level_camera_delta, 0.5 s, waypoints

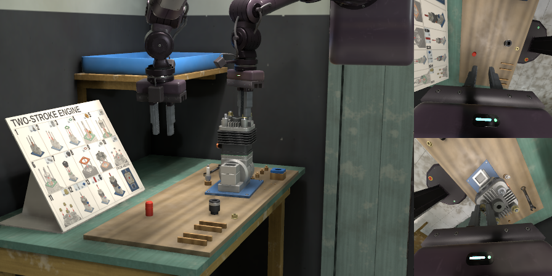R 108 235 1748, 0 100 0, -59 0 80, 12. L -105 242 1483, 3 99 10, 96 0 -30, 26. Base. Camera 475, 0 17 98, 100 0 0

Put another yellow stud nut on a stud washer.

R500500500500527500511 L500500500500500500500 B500500500
